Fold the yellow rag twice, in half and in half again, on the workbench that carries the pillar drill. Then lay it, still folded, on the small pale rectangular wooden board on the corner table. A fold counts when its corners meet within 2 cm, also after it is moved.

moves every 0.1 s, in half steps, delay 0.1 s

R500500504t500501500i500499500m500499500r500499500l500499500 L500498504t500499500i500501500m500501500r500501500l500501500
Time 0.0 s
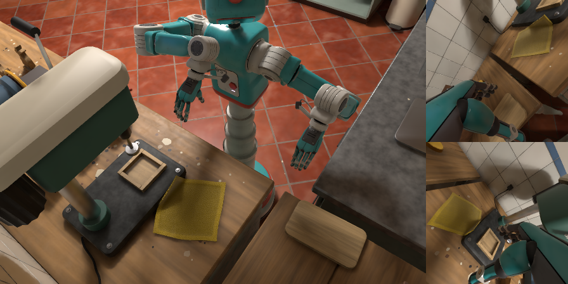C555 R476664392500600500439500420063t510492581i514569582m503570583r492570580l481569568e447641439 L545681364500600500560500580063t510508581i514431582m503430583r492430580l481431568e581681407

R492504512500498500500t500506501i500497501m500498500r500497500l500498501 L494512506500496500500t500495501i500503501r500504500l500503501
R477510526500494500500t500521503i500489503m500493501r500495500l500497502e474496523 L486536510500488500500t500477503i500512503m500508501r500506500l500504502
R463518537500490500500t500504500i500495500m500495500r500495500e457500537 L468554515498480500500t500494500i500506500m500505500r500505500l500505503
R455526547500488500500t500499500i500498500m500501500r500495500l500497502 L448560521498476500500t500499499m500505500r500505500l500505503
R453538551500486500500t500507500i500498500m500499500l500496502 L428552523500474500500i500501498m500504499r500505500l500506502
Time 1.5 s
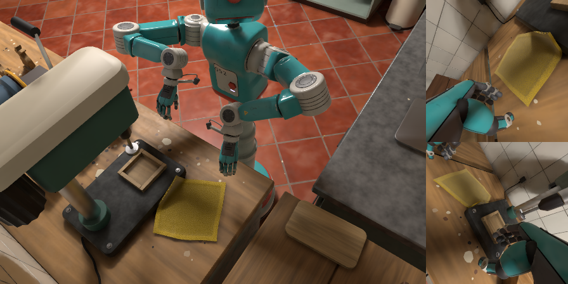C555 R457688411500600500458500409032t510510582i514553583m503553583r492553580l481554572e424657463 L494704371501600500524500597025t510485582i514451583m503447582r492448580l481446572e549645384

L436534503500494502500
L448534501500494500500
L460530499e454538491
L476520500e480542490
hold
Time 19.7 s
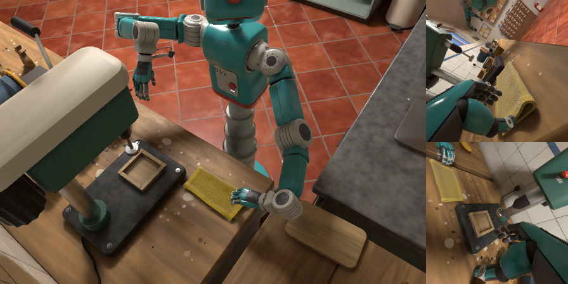C555 R442672419500600500474500403051t509501582i514562583m503561582r492562581l482561571e421657480 L507716350468593517583536457032t510490582i514449583m502448583r492448580l482447572e544686384

hold
L496504498498492498500
L492510492498484496500
L492514494498484498500
L494516498498488498500
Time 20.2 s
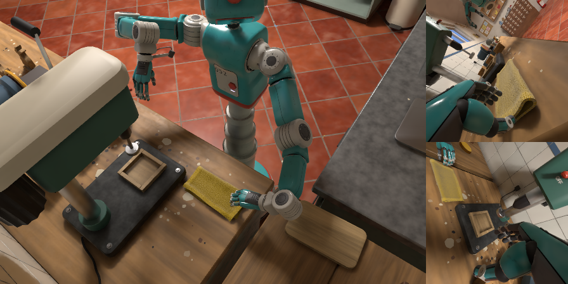C555 R442672419500600500474500403051t509501582i514562583m503561582r492562581l482561571e421657480 L506718348469594514586534463032t510490582i514449583m502448583r492448580l482447572e544687384

L498516502
L500516504
L500514504
L500512504
L500508506
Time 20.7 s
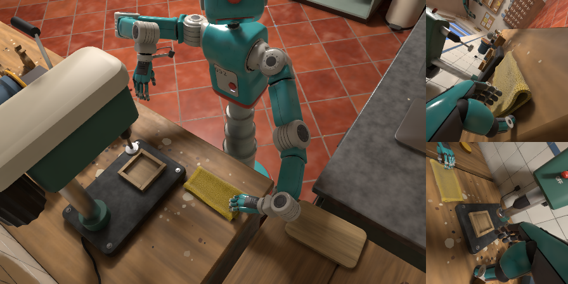C555 R442672419500600500474500403051t509501582i514562583m503561582r492562581l482561571e421657480 L505722347469594512588533466032t510490582i514449583m502448583r492448580l482447572e543688384

Lt500499500i499501500m500501500r500502500l500502500
Lt501494500i499504500m500502500
L494508506t501488498i500507499m501504499r500504500l500504500
L492506508t502483496i500510498m501506499
L494504510t501489497m500505499r500507500l500507500
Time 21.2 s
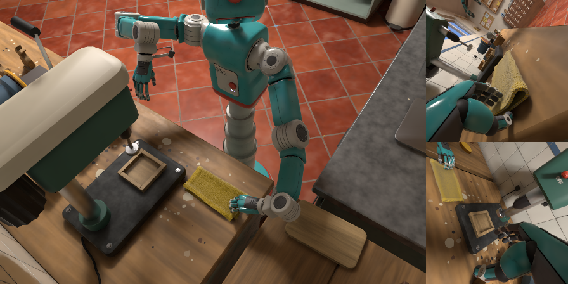C555 R442672419500600500474500403051t509501582i514562583m503561582r492562581l482561571e421657480 L505723347469594512588533466021t510482581i514452583m502450583r492450580l482449572e542688384

L496500508t501489496i500508498m500506499r500507500l500507500
L498498508t500492497i500507498m500505499r500506500
L496498508i500507498m500504499r500505500l500504500
L496498508t500494498m500504499r500504500
L496498506i499507498m500503500l500502500
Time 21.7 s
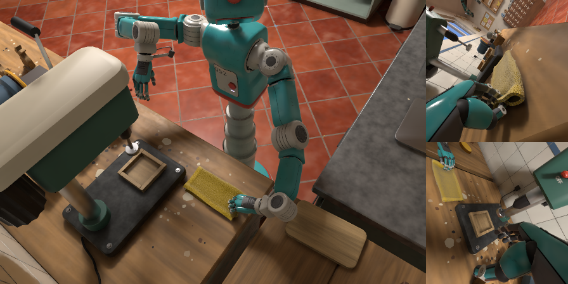C555 R442672419500600500474500403051t509501582i514562583m503561582r492562581l482561571e421657480 L504723348469594512588533466002t511471578i514459581m503458581r492458581l481457572e542689385

L496498506t500493498i499508498m500503500r500502499l501502500
Lt501492497r500503499l501502500
Li500509498m500503500l500502500
L500498506t501491496m500504499r500502500l500502500
Li500510497r500502500l500502500
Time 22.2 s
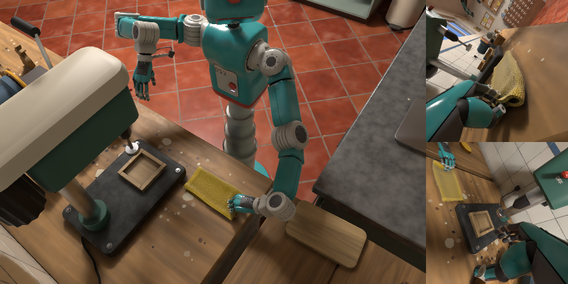C555 R442672419500600500474500403051t509501582i514562583m503561582r492562581l482561571e421657480 L503723348469594512588533466001t511471579i513459582m503460582r492462580l482461572e542689385

Lt501490496m500504499r500503500l500502500
Lt501489495i500510496
Ll500501500
Li500511496m500504498l500501500
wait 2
Lr500502500
L498490506498500496500
L494476510494500486500
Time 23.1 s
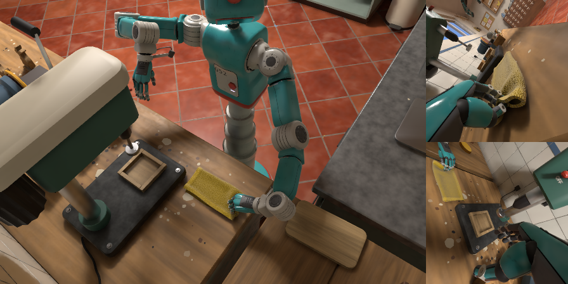C555 R442672419500600500474500403051t509501582i514562583m503561582r492562581l482561571e421657480 L503723348469594512588533466000t512471579i515460583m502462582r491465581l482464572e543690385

L488464514490498478500
L482460520487498472500t500488495
L476462524485498468500
L471468525485498466500i498511496m501504499l500501500
L465472529485496466500t500488494r500501500
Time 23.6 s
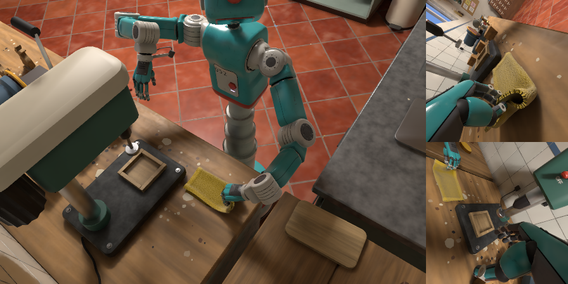C555 R442672419500600500474500403051t509501582i514562583m503561582r492562581l482561571e421657480 L499715352492600501593508465000t512470580i515460583m502462581r491466580l482464572e547688385

L459474535483496468500
L453478539481496468500i499512496m500504499l500501500
L449482543483496468500t501487494
L447490545483496468500
L447502545483498468500t501486493i500512495m501504498r500501500l500501500
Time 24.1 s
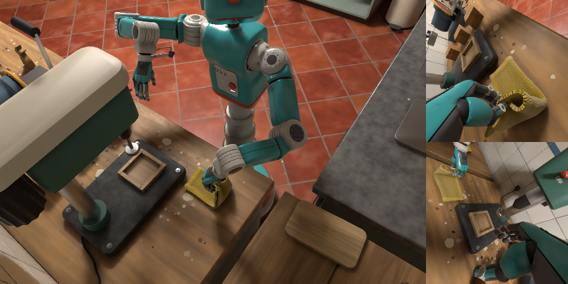C555 R442672419500600500474500403051t509501582i514562583m503561582r492562581l482561571e421657480 L487709360522596486592474469000t511471580i513461583m502463582r491467580l481466572e540686383

L449512543485498468500m501505498
L451518541487498470500
L457522537487498474500i499512495
L463524531488500478500
L471526527490500482500t501485492
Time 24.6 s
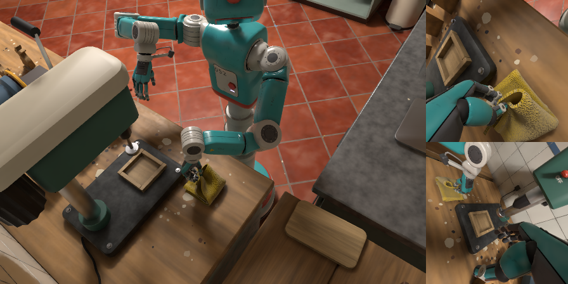C555 R442672419500600500474500403051t509501582i514562583m503561582r492562581l482561571e421657480 L475713370547584474581447476000t512471581i514461583m503464582r491468580l481466572e524685384

L478524522494500486500
L486518516496500490500t501487493i499511496m500504498
L494508508t500494498i500506498m500501500r500497500l500497500
Lt499504500i500499499m500496500r500493500l500493500
L500502502500500502500t499507501i500497500m500494500l500493500
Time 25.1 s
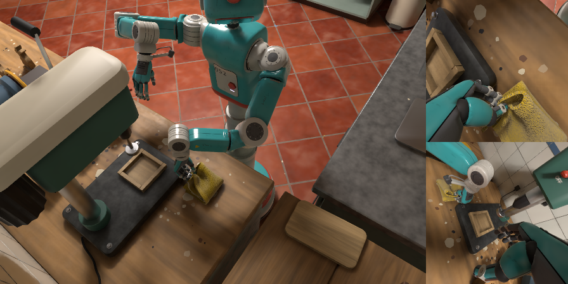C555 R442672420500600500474500403051t509501582i514562583m503561582r492562581l482561571e421657480 L471717374555578470576438479000t511472581i514462583m503465582r491466580l481465572e515686387

L498502506502500506500t498511501i500493500m500490500r500490500l500491500
L494500510504500510500t498511501m500487501
L490498512504500512500t499507500i500495500m500484502r500494500l500494500
L486496516506500514500t500503500i500494501m500482503
L484494518506502514500i501493501m500482503e502498498
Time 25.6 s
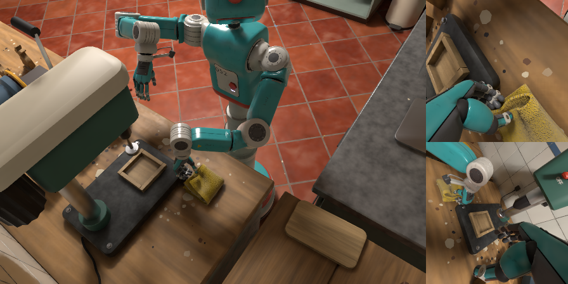C555 R443672419500600500474500403051t509501582i514562583m503561582r492562581l482561571e421657480 L469717375549583472581445479014t510485582i513459582m503462580r491455580l481454572e516687387

L484492518504502514500t500499500i501491501m500481503
L488486514504498512500t500501500i501490501m500479503r500498500l501498500
R502498502 L494476508508490512500t500501500i501488501m500483502
L500466502510484514500t500502500i500489500m500486501r500497500l500498500
R504498502 L506458498510478516500i500499500m500500501
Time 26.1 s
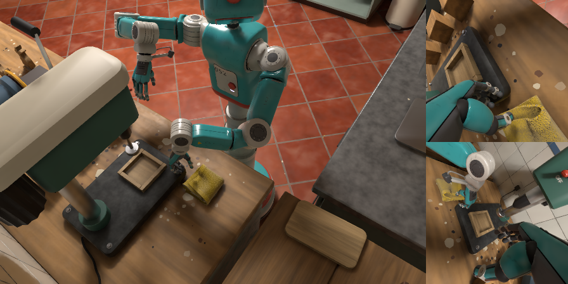C555 R442672419500600500474500404051t509501582i514562583m503561582r492562581l482561571e421657480 L465713378540589478588456480031t510486582i514449583m503441583r491452580l482451572e517686387

L510458496510474520500t500502500m500508500r500498500l500498500
L512468496510472522500i500504500m500511500
L514482496508472524500t500497500m500499500r500498500l500498500
L516492494505474526500t500502500i499500500m500503500
L522494494505476528500t500503500i500499500m500502499l500498500
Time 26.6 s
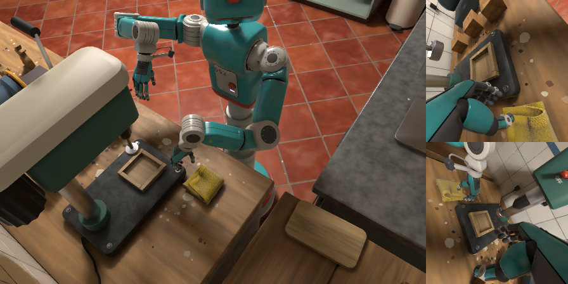C555 R442672419500600500474500403051t509501582i514562583m503561582r492562581l482561571e421657480 L467705376523597494597477501028t510486582i514450583m503445583r491449580l482448573e525687385

L526496493503476528500
L528498493501476528500i500499500m500500499r500499500
L528500495501476528500i500499500m500499500
L528498497499476526500t500501500i500499500r500499500l500499500
L526498499498476524500
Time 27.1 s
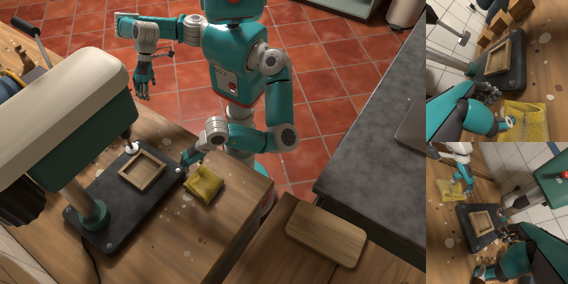C555 R442672419500600500474500403051t509501582i514562583m503561582r492562581l482561571e421657480 L473705375500600499598500520031t510490582i514449583m503448582r491448580l482447573e536692386

L520500502496474522500
L516502506494472520500
L512504510492470518500
L512510514492468516500
L510516514492466514500
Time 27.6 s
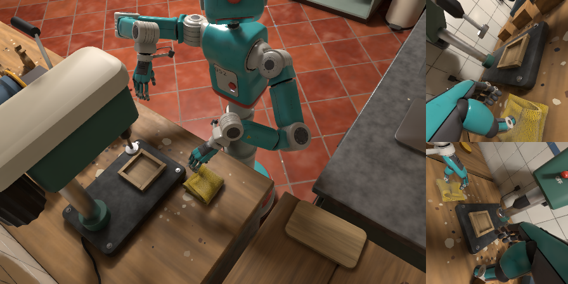C555 R442672419500600500474500403051t509501582i514562583m503561582r492562581l482561571e421657480 L477705375483598491588519543032t510490582i514448583m503448582r491448580l482446573e546697390

L510520514492466512500
L512522516494466510500
L512524516494466508500
L510518514494474506500
L506508508498486502500
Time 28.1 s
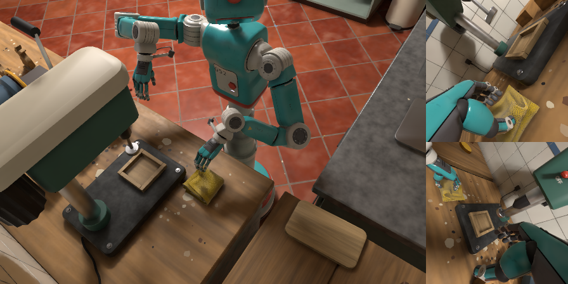C555 R442672419500600500474500403051t509501582i514562583m503561582r492562581l482561571e421657480 L479711379478595479569530566032t510490582i514448583m503448582r491448580l482446573e548704397

L502502502500496500500
hold
hold
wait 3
L504498500
hold
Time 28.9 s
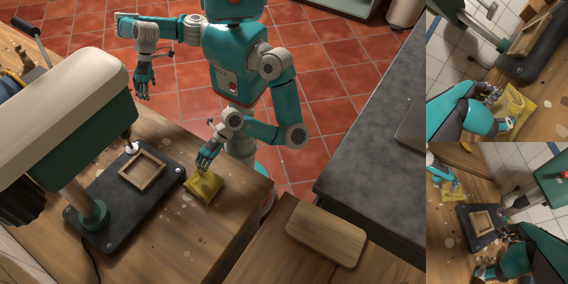C555 R442672419500600500474500403051t509501582i514562583m503561582r492562581l482561571e421657480 L479712379479595478566531568032t510490582i514448583m503448582r491448580l482446573e548706399

hold
hold
L500512496500498500500
L500524490
L500528492
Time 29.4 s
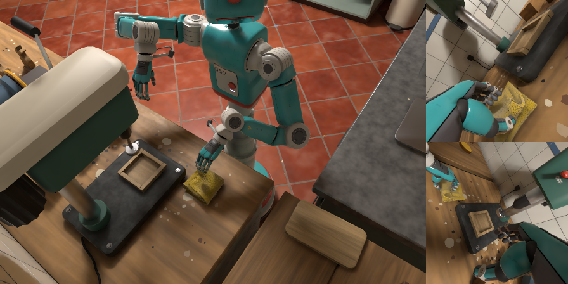C555 R442672419500600500474500403051t509501582i514562583m503561582r492562581l482561571e421657480 L479713378479595478566531569032t510490582i514448583m503448582r491448580l482446573e548706399

L502528498
L504526502
L506524506
L510518508
L510514510
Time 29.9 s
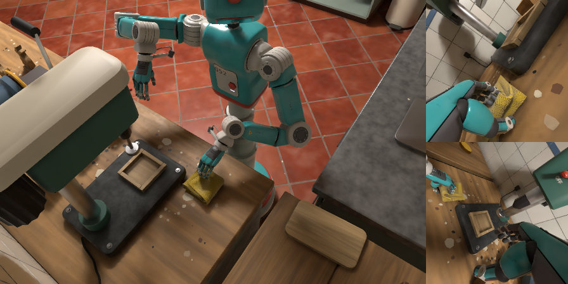C555 R442672419500600500474500403051t509501582i514562583m503561582r492562581l482561571e421657480 L480721378479595478566531569032t510490582i514448583m503448582r491448580l482446573e552707402

L508506508
L504500504498498502500
L504494500496498504500
L504486498496500504500
L504482494494500506500
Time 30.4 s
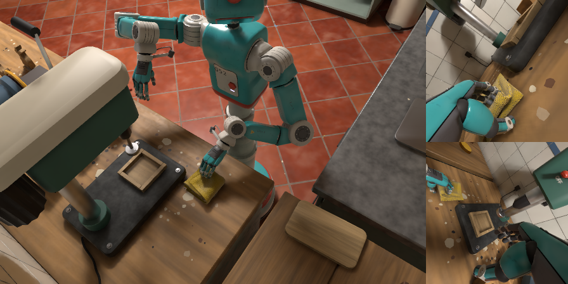C555 R442672419500600500474500403051t509501582i514562583m503561582r492562581l482561571e421657480 L481721378477594476565533569032t510490582i514448583m503448582r491448580l482446573e553708403

L506482492492500508500
L508490488490500510500
L510500484490500510500
L508510488492500508500
L504516496
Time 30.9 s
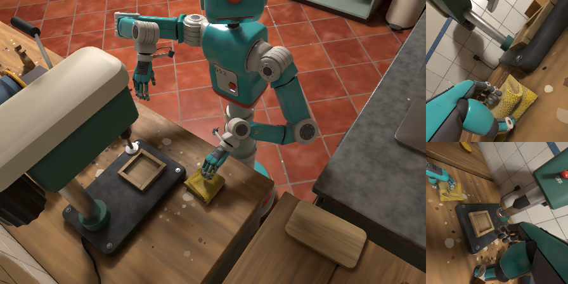C555 R442672419500600500474500403051t509501582i514562583m503561582r492562581l482561571e421657480 L482719375471590469562543566032t510490582i514448583m503448582r491448580l482446573e556707404

L502518502e502500502
L502518502
L502510502
Lt500501500r500503500l500503500
L498506498t501493500i500505500m500502500r500506500l500506500
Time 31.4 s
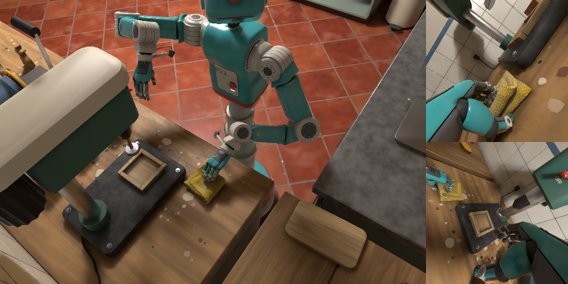C555 R442672420500600500474500403051t509501582i514562583m503561582r492562581l482561571e421657480 L483722375470590468562544565029t510487581i514448583m503448582r491448580l482446573e558707405

L496506496t502485497i500509499m500505499
L496506496t502481495i499512498m500507499r500504500l500504499
L498504498t501484494i499511497m500507499r500504500l500504499
L498502498t501489496i500510497m500506499r500505500l500504500
L498502498i500511497m500506499l500504500
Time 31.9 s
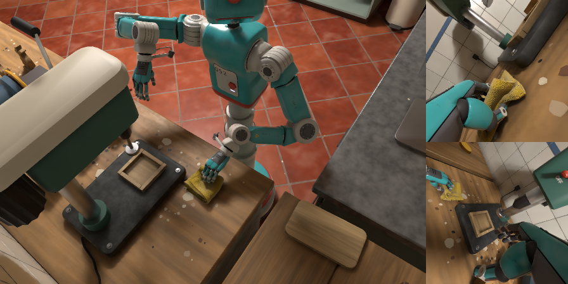C555 R442672419500600500474500403051t509501582i514562583m503561582r492562581l482561571e421657479 L482723374470590468562544565009t511472578i513454582m503453582r491455581l482454572e557707405

L498502498t501491497m500506499r500504500
L498502498l500502500
L498500496t501490496i500511497m500506499r501504499l500502500
L498500496t501489495i500512497
Lm501506498l500502500
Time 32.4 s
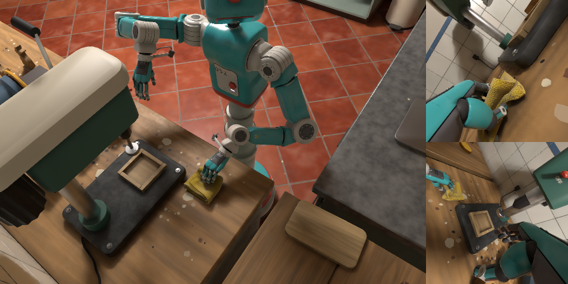C555 R442672419500600500474500403051t509501582i514562583m503561582r492562581l482561571e421657479 L481723373470590468562544565007t511472579i514456582m502455582r492458581l482459572e556707404

Lm501506498r500503500
L500502502t501488495i499512496m500507498r500503500
Ll500501500
Lr500503499
Li500513496
Lt502487494
hold
Lr500503500
Ll500501500
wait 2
L502488500498500502500
L504472500494500504500
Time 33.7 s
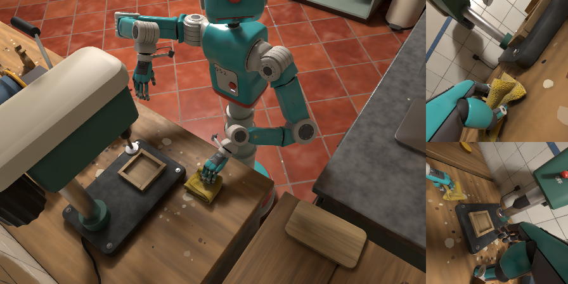C555 R442672419500600500474500403051t509501582i514562583m503561582r492562581l482561571e421657479 L481722373470590468562544565006t511473580i514456583m502456583r491460581l481462572e555707404

L506462500492500506500m501507498r500503499
L510456498492498508500
L518450496492492510500t501486494
L524448490492484508500i499513495
L532450487492476506500m500507497r501502499l500501500
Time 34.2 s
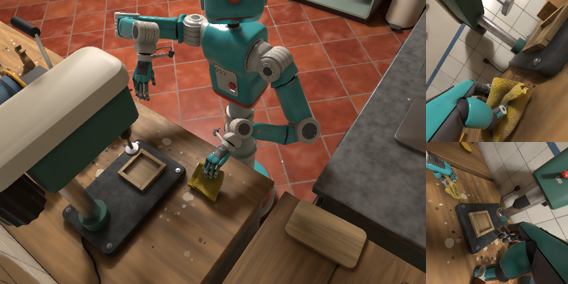C555 R442672419500600500474500403051t509501582i514562583m503561582r492562581l482561571e421657480 L483711371465585461556552564006t511472580i514456583m503457583r491461581l481462572e557705403

L536454483492470506500i499514495r501503499
L540460481492466506500t502486493
L542466479492464506500
L546474477492464504500e500498498
L551480475492464502500
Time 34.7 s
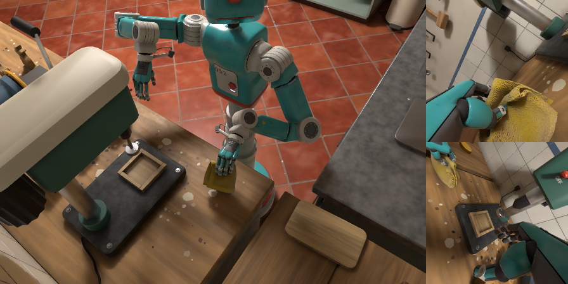C555 R442672419500600500474500403051t509501582i514562583m503561582r492562581l482561571e421657480 L493701365475581446534559573005t510472580i513457583m503457583r492462581l481463572e557705403

L555486471492464502500
L557492469492464502500r500503499
L561496467492464502500
L563496465492464500500m500508497
L565496465492464500500e514492502
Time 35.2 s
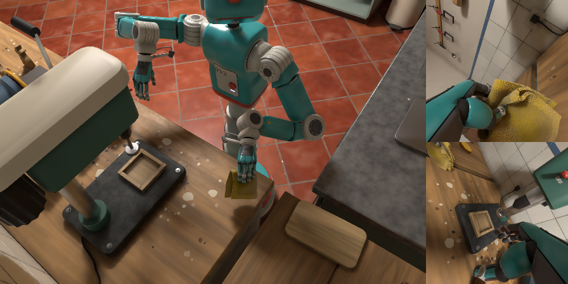C555 R442672419500600500474500403051t509501582i514562583m503561582r492562581l482561571e421657480 L508698357493576436508565576005t508472580i513457583m503457583r491461581l481463572e560705404

L567498463492464500500e514490500
L571498461492464500500e514492500
L573496461492464498500t504485493e510492500
L573496461492464498500e508492498
L573498461494466498500e506492496
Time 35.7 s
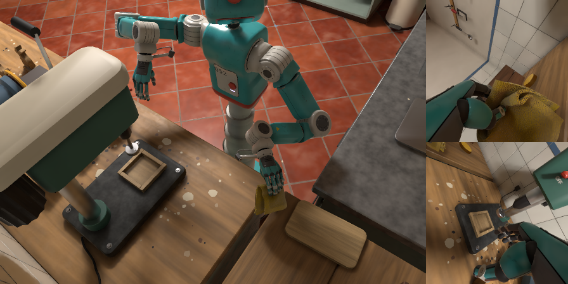C555 R442672419500600500474500403051t509501582i514562583m503561582r492562581l482561571e421657479 L527698346515572432485570570005t507472580i513458583m502457584r491461581l481463572e565702405

L571498461494468498500e506492494
L569496461494472498500
L567496461496474498500l501501500
L567498463496474500500
L565498465498476500500
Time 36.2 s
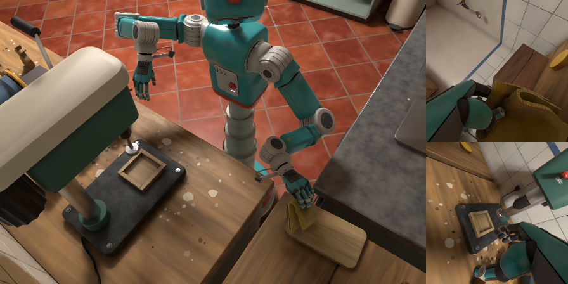C555 R442672419500600500474500403051t509501582i514562583m503561582r492562581l482561571e421657479 L545697335534568436468573561005t506472580i513458583m502457584r491461581l482463572e567700404

L561498467498480498500
L557498469498482498500
L555498471498482500500e498486484
L553498473498484500500
L548498477498486500500
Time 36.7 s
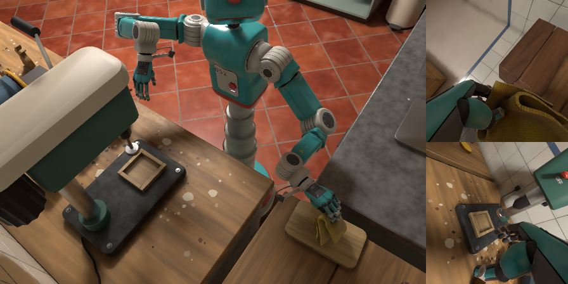C555 R442672419500600500474500403051t509501582i514562583m503561582r492562581l482561571e421657479 L561697326546567442458574553005t506473580i513459583m502457584r491461581l482463572e566697401

L530498487
Li500512496
hold
hold
hold
Lt506484493r500504499
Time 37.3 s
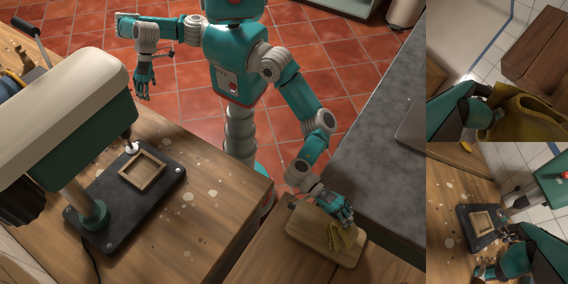C555 R443672419500600500474500403051t509501582i514562583m503561582r492562581l482561571e421657479 L566697323548567444456574551005t506473580i514459583m502457583r491461581l482463572e566696399

L498498504m501508497
Li500512495
L498496504m500509496r501504499l500501500
hold
L500498504
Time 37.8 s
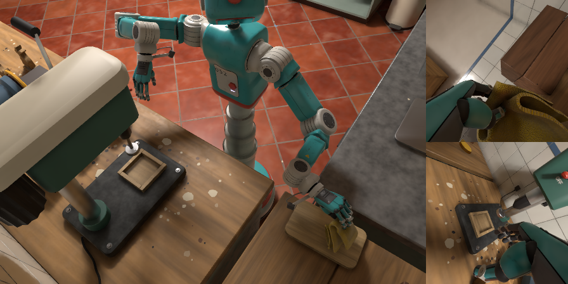C555 R443672419500600500474500403051t509501582i514562583m503561582r492562581l482561571e421657479 L566697323548567444456574551005t506473580i515460583m503457584r491461582l482464572e566696399

hold
hold
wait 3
L502516496500500498500
L506534488
L506540490
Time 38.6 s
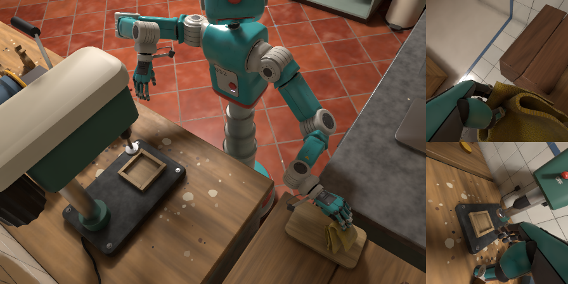C555 R443672419500600500474500403051t509501582i514562583m503561582r492562581l482561571e421657479 L566700322549567444457574551004t507473580i515460583m502458583r491462582l482464572e566696399

L504536496
L498532506502500502500
L492528514504498504500
L486524520506498506500
L484524522508500506500
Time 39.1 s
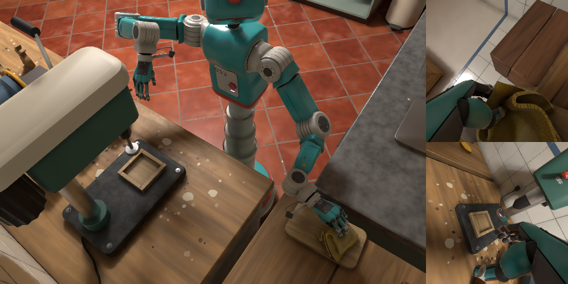C555 R443672419500600500474500403051t509501582i514562583m503561582r492562581l482561571e421657479 L565709322548569445455573552005t507473580i515460583m502458583r491462582l482464572e563699400

L484524524510500508500
L484522524510500508500
L482520524508500508500
L481518526508500506500e498506506
L482514524510500508500
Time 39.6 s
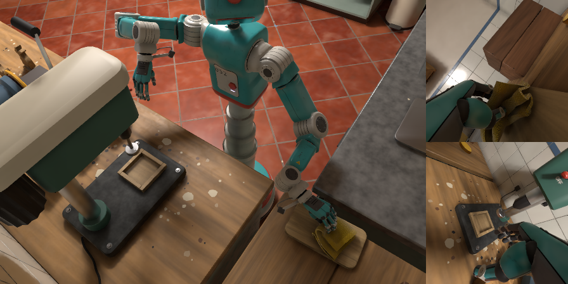C555 R443672419500600500474500403051t509501582i514562583m503561582r492562581l482561571e421657479 L561716327543576451450565558005t507474581i515460583m502458583r491462582l482464572e562702403

L486510522510500510500r501504499
L492506514508500506500t505482492
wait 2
Li498512495
hold
L498494504498500500500
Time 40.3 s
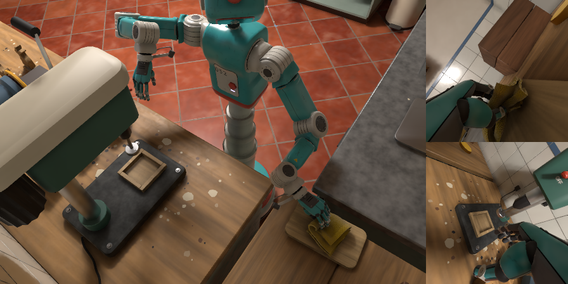C555 R442672419500600500474500403051t509501582i514562583m503561582r492562581l482561571e421657479 L558718331539581456447559561005t507474581i515460583m502458583r492462582l482464572e562703404

L494488510494500500500
L488486514
L484492516m501508497
L484500518
L486508516502500502500
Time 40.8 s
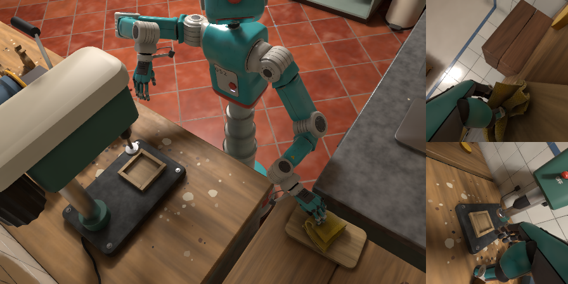C555 R442672419500600500474500403051t509501582i514562583m503561582r492562581l482561571e421657479 L555716333539580454447560560005t507474581i515460583m503458583r492463582l482464572e562704405

L490510512
L496506506502500502500
hold
hold
hold
L502486502498500498500
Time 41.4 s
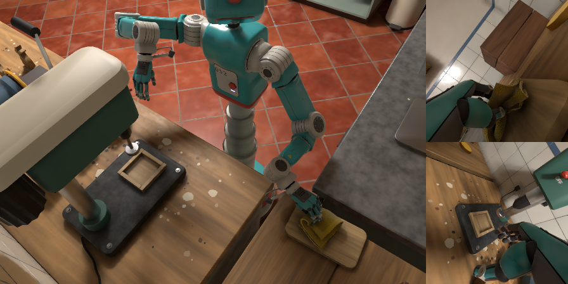C555 R442672419500600500474500403051t509501582i514562583m503561582r492562581l482561571e421657479 L553717335538581455447559561005t507474581i515460583m503458583r492463582l482464572e561705406

L504474500494500496500
L506466496492500494500
L508462494492502492500
L512458492490502492500
L516456490490500492500
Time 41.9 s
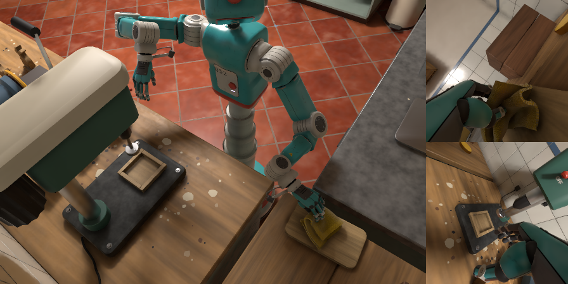C555 R442672419500600500474500403051t509501582i514562583m503561582r492562581l482561571e421657479 L554711333542577452450564558005t507473581i515460583m503458583r492463582l482464572e562704404

L520456486490500492500e510480484
L524460482490500492500e512476484
L530464481490500492500
L532468479492500494500
L535472475494500494500
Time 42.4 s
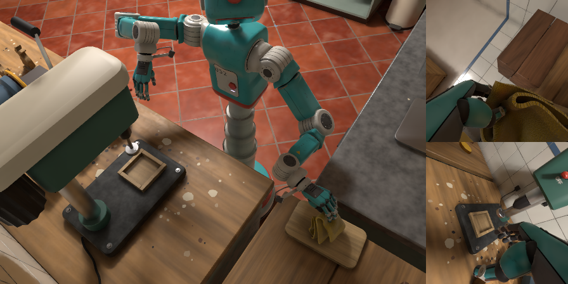C555 R442672419500600500474500403051t509501582i514562583m503561582r492562581l482561571e421657479 L560701328547569445455572553004t507473581i515460583m503458584r492463582l482464572e566698402

L537476473494500496500r500504498
L535482471494500496500
L531488473
L527490475498500498500
L522494478
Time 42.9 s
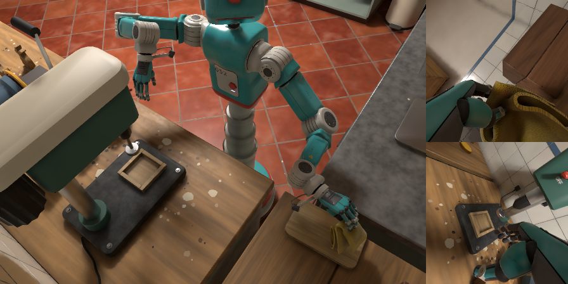C555 R443672419500600500474500403051t509501582i514562583m503561582r492562581l482561571e421657480 L569696320549565442458576550004t507473581i515459583m503458584r491463582l482464572e567694399

L514496488
hold
hold
hold
hold
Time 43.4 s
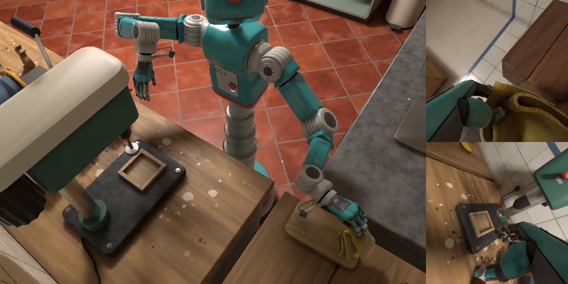C555 R443672419500600500474500403051t509501582i514562583m503561582r492562581l482561571e421657480 L572695317549565442458576549004t507473581i515459583m503458584r491463582l482464572e566693397

hold
hold
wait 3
L494506510498498498500
L488516518
L484520522
